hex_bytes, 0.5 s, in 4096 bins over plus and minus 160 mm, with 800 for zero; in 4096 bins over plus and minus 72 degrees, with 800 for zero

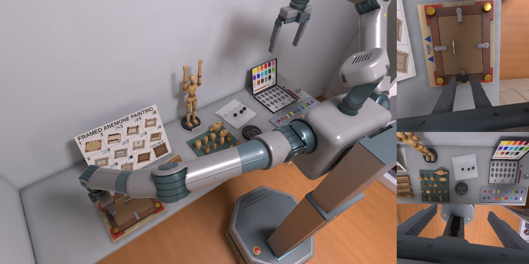R 402 532 965, 0 100 0, 89 0 46, 128. L -340 1023 423, 0 100 0, 64 0 -77, 33. Base. Camera 1132, 4 76 65, 100 -5 0

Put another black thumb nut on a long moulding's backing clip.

8008008008008008000008BC7E482F7F98217F1BD4800800800
